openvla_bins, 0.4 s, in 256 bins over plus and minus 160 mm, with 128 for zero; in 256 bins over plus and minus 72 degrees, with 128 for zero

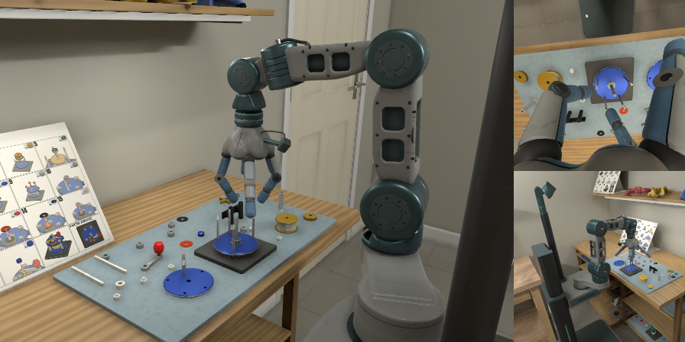R -21 54 987, -2 95 32, -100 0 -7, 41, tips 0 -31 158, 124 0 138, 0 29 158, -124 0 138. Base. Camera 507, 2 -95 -32

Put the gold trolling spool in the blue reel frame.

174 126 178 127 148 135 108 128 124 129 129 128 127 128 128 128 128 128 128 128 128 128
